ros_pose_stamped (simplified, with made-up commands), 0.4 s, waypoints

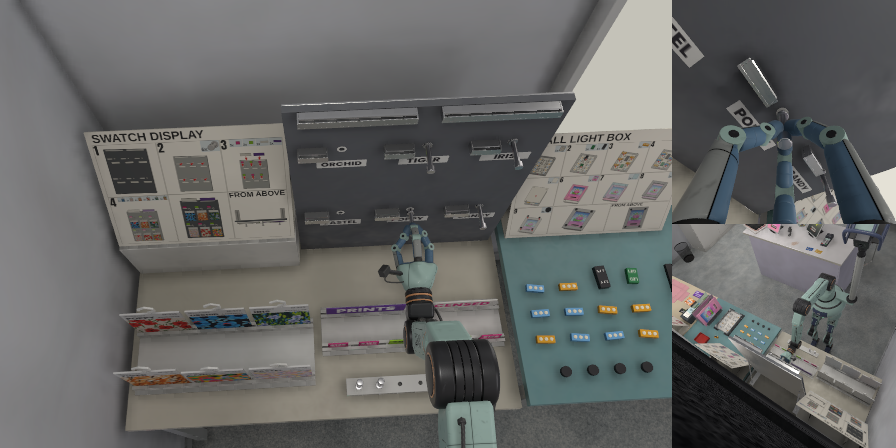R 733 -8 220, 100 -2 3, -3 -86 50, 3, tips 0 -9 144, 8 4 144, -8 6 145. Base. Camera 207 200 1425, 41 -2 -91, -5 -100 0
pose: {position: {x: 0.7325, y: -0.0079, z: 0.2197}, orientation: {x: 0.675, y: 0.174, z: 0.690, w: 0.193}}
gripper: {position: 0.0032}
thumb: {thumb_x: 0.0000, thumb_y: -0.0093, thumb_z: 0.1443}
index: {index_x: 0.0085, index_y: 0.0036, index_z: 0.1440}
middle: {middle_x: -0.0083, middle_y: 0.0060, middle_z: 0.1448}
base: {forward: 0.0000, left: 0.0000, turn_left: 0.000}

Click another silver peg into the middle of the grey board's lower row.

pose: {position: {x: 0.7459, y: -0.0076, z: 0.2199}, orientation: {x: 0.675, y: 0.175, z: 0.690, w: 0.193}}
gripper: {position: 0.0213}
thumb: {thumb_x: 0.0000, thumb_y: 0.0120, thumb_z: 0.1299}
index: {index_x: -0.0185, index_y: -0.0101, index_z: 0.1216}
middle: {middle_x: 0.0196, middle_y: -0.0116, middle_z: 0.1202}
base: {forward: -0.0001, left: 0.0000, turn_left: 0.000}
